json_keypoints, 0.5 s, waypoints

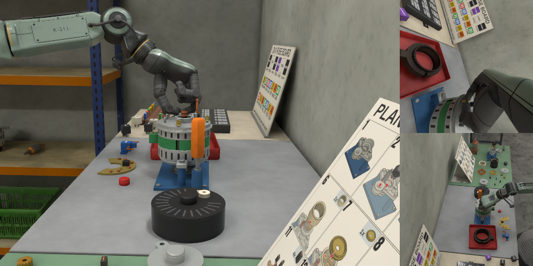R 622 -137 138, 4 -46 -89, 100 -1 5, 0, tips 22 42 128, 25 67 131, 9 53 82, -13 49 73. Base. Camera 238 -950 323, 45 86 -25, 89 -46 2
{"arm": {"points": [616.8, -82.7, 245.0, 612.0, -137.2, 137.7, 632.0, -137.4, 138.8], "thumb": [21.9, 42.5, 128.3], "index": [24.5, 67.3, 130.8], "middle": [8.5, 52.8, 82.2], "ring": [-13.5, 49.5, 72.8]}, "base": [0.0, 0.0, 0.000]}

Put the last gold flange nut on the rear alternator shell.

{"arm": {"points": [616.9, -82.8, 251.4, 612.1, -137.4, 144.1, 632.1, -137.6, 145.2], "thumb": [22.7, 44.7, 127.8], "index": [24.9, 65.5, 129.5], "middle": [8.5, 52.8, 82.3], "ring": [-13.5, 49.4, 72.9]}, "base": [0.1, 0.0, 0.000]}
